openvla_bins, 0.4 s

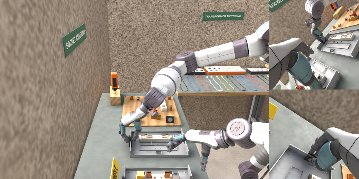R -21 249 1141, 0 92 40, -100 -1 2, 14, tips 22 40 153, 35 74 155, 10 74 155. L 211 272 899, -30 84 45, 80 47 -36, 119, tips 22 14 152, 30 -130 154, 6 -130 154. Base. Camera 1592, -1 -91 -41

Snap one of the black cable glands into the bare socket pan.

129 103 119 128 128 128 50 128 122 128 128 134 128 128 134 128 128 128 128 128 128 128 255 128 128 128 128 128 128 128 128 128 128 128 128
